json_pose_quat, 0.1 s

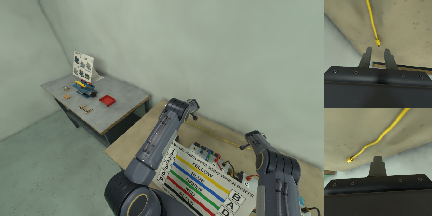R 777 -219 43, 54 -37 -76, 57 82 0, 0. L 702 349 81, 26 51 -82, -96 25 -14, 30. Base. Camera 43 49 795, 60 43 -68, 58 -81 0
{"right": {"position": [0.777, -0.219, 0.043], "rotation": [0.332, 0.281, 0.894, -0.104], "gripper": 0.000}, "left": {"position": [0.702, 0.349, 0.081], "rotation": [0.271, -0.599, 0.743, 0.123], "gripper": 0.030}, "base": [0.000, 0.000, 0.000]}

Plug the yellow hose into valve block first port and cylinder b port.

{"right": {"position": [0.776, -0.222, 0.020], "rotation": [0.331, 0.293, 0.891, -0.108]}}
